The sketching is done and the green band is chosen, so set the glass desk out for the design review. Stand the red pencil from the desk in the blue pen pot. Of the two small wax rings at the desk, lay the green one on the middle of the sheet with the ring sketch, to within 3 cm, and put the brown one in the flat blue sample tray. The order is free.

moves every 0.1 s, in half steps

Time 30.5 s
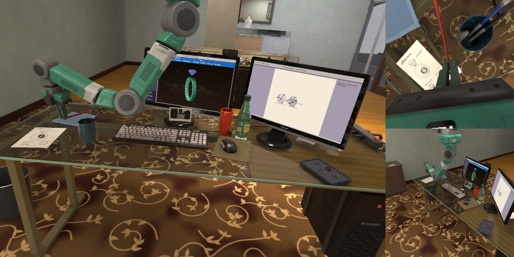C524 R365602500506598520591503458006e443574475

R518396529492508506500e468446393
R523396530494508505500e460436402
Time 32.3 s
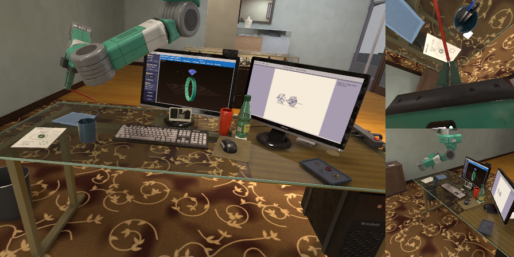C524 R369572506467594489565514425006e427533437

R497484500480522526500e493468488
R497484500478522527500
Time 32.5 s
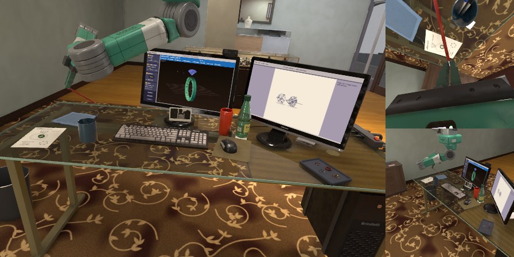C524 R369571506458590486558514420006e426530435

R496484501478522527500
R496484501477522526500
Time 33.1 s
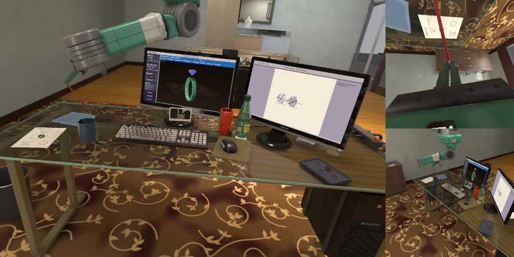C524 R368566506431570480534507406006e424522433

R497480502478522524500
R498482504480520523500
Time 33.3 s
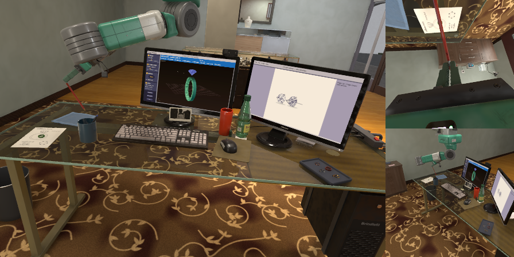C524 R368564507424563481526502404006e423518433

R500484503483518521500
R501490502490510513500
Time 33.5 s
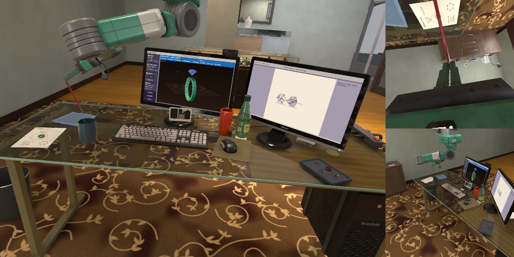C524 R368562507419556482521499402006e423516432

hold
R498500501498500501500
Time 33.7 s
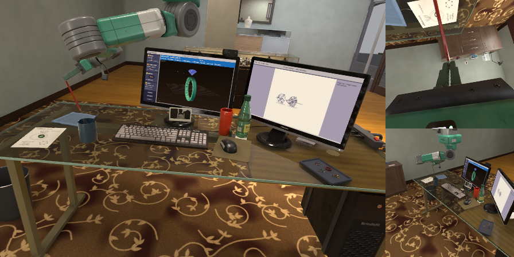C524 R368562507419555482520498402006e423515432

hold
hold
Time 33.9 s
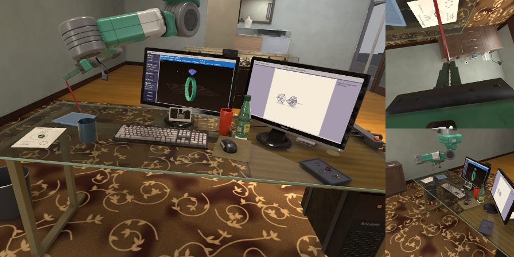C524 R368562507418555482520498402006e422515433

R507522500
R514544502
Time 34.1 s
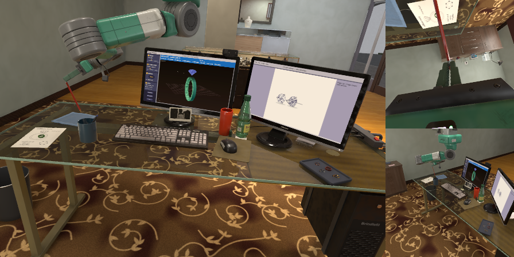C524 R368564507418555482520498402006e422516433

R522562503e502530509
R524568504e502532509
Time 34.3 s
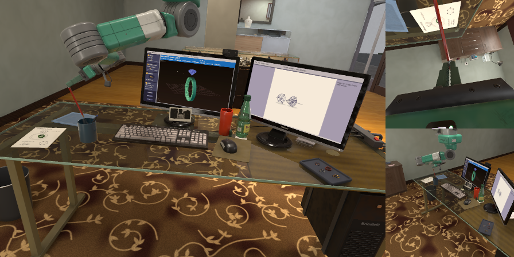C524 R370571508418555482520498402006e423519433

R524572504e503534508
R524570504e505536509
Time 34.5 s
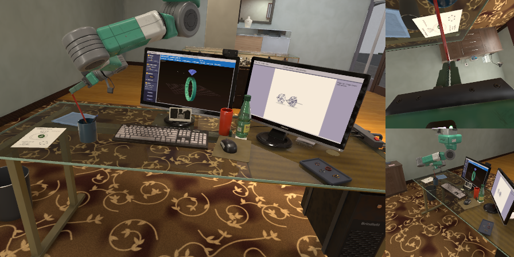C524 R373578508418555482520498402006e423522435

R520560503e505530509
R517548502
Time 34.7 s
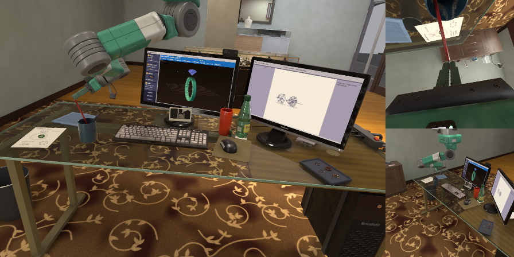C524 R375583508418555482520498402006e423526436

R513538500
R511532501
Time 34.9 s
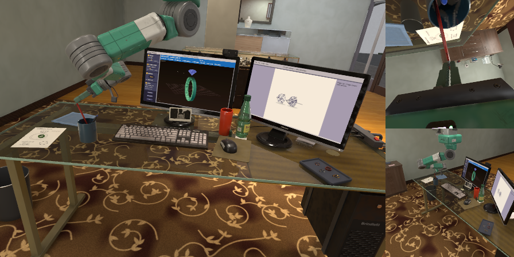C524 R376587508418555482520498402006e424528436

R511530501
R508528501
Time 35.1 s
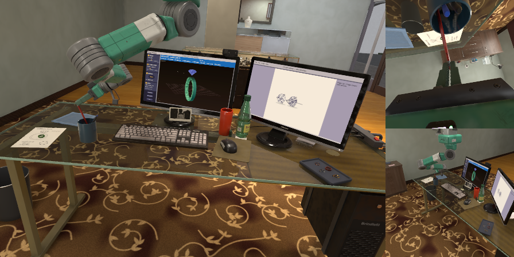C524 R377590508418555482520498402006e425530437

R506520501
hold
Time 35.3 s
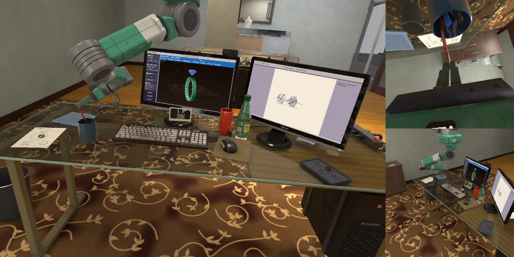C524 R377592508418555482520498402006e425531437

hold
hold
R500498500500500500530
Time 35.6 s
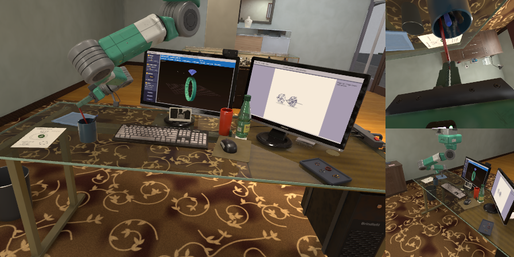C524 R377592508418555482520498402006e425531437

hold
R500500500
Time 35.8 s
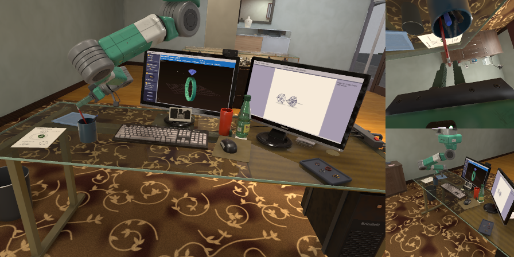C524 R377592509418555482520498402028e425531437

hold
hold
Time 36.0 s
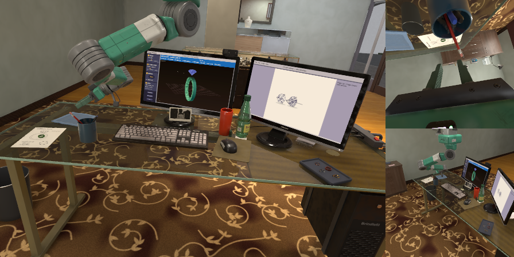C524 R377592508418555482520498402036e425531437

hold
R507490502
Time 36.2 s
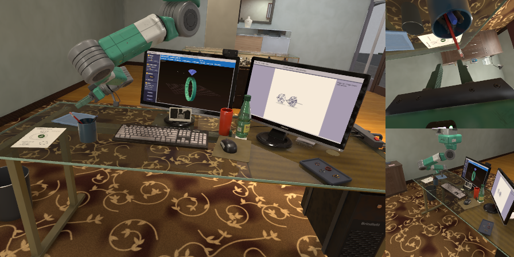C524 R377592508418555482520498402036e425531437

R519474505e493488498
R533458507502500493500
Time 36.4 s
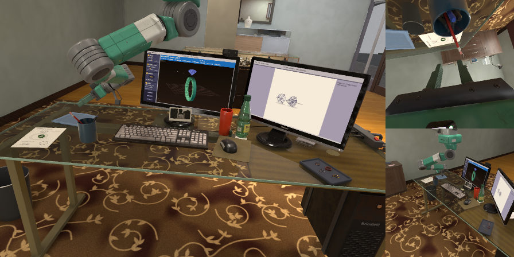C524 R380589509419555482520498402036e425531437

R546450510503500485500
R549452511505500474500
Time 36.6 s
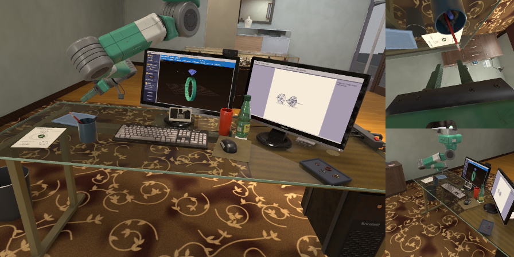C524 R385584510422561483520498402036e425529436

R543462510507500467500
R536472508508500464500e509492485
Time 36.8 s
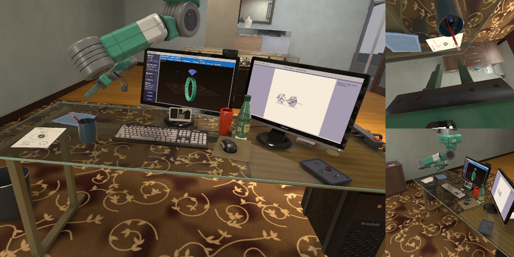C524 R389580511430570485520498402036e426529434

R533478507508500464500e509496488
R529482508509500463500e508496491
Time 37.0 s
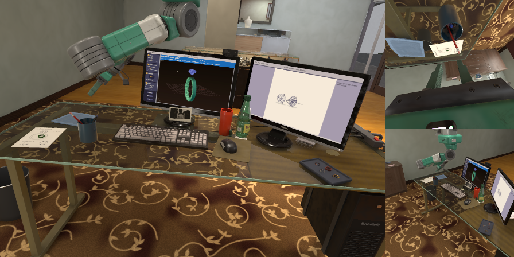C524 R392578512439578487519498402036e427528433

R528484506509500463500
R525488506509500463500
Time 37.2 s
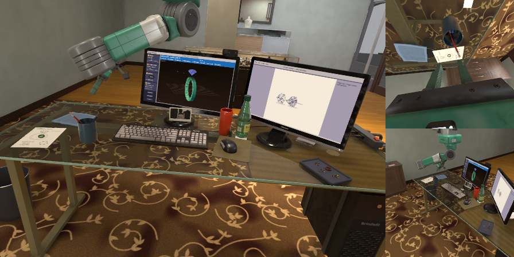C524 R395576512450586489519499402036e428528432

R525488506509500463500e502494496
R524488504509500463500e494474495
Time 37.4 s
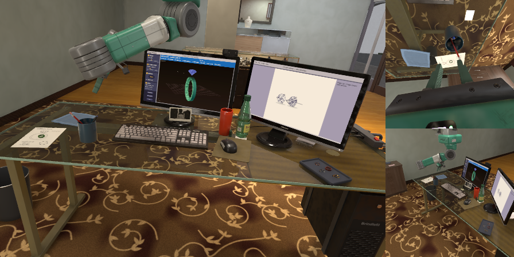C524 R397575513461592492519499402036e428528432

R524488504506500462500e488468494
R522488506508500464500e493482498
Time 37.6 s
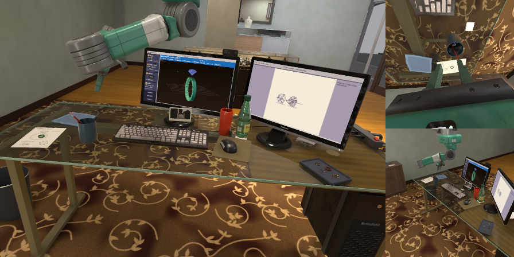C524 R399574513473596494519499402036e427525431

R520488507507500467500
R515492503506500475500
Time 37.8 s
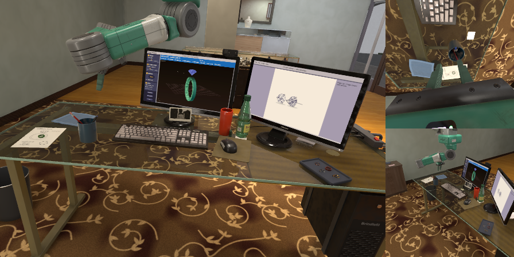C524 R401573514484599496519499402036e427524431

R508496501
hold
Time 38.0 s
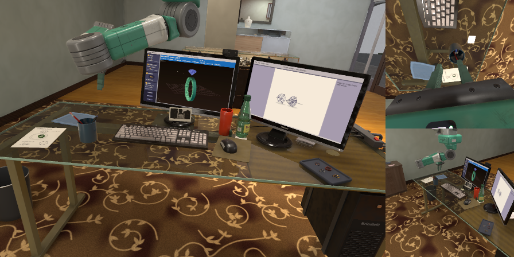C524 R402572514487599497519500402036e427524431

hold
hold
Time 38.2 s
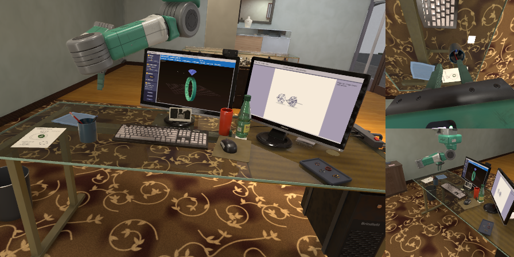C524 R402572514487599497519500402036e427524431

hold
hold
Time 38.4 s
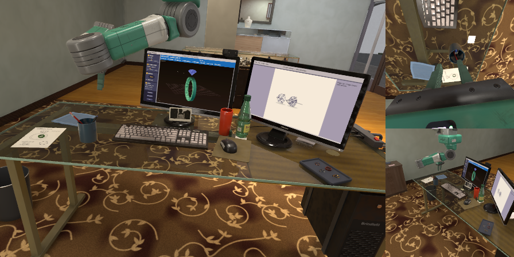C524 R402572514486599497519500402036e427524431

hold
hold
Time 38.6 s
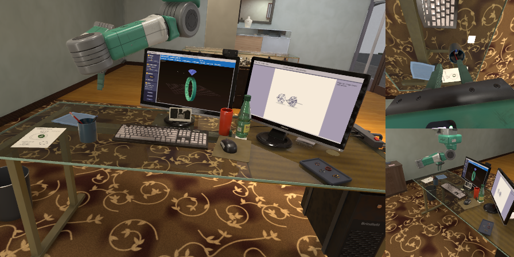C524 R402572514486599497519500402036e427524431

hold
hold
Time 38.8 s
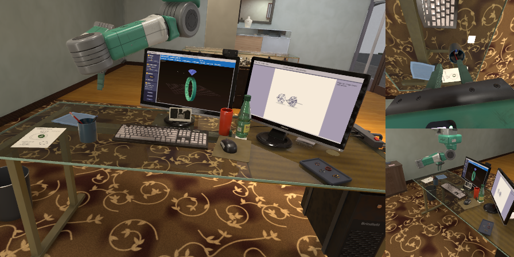C524 R402572514486599497519500402036e427524431

done
